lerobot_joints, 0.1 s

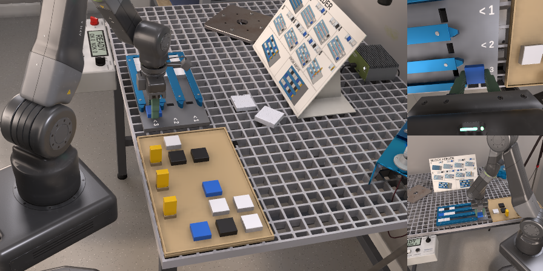R joints -22 34 111 0 35 49, 422 79 900, 0 0 -100, -45 -89 0, 39. Torso joints 482. Camera -274 -863 1771, 53 56 -63, 76 -65 6
{"j1.pos": -22.4, "j2.pos": 33.9, "j3.pos": 111.1, "j4.pos": -0.2, "j5.pos": 35.0, "j6.pos": 49.2, "grip.pos": 35, "t1.pos": 481.8}

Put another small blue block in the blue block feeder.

{"j1.pos": -22.4, "j2.pos": 34.2, "j3.pos": 111.1, "j4.pos": -0.3, "j5.pos": 34.7, "j6.pos": 49.2, "grip.pos": 0, "t1.pos": 481.8}
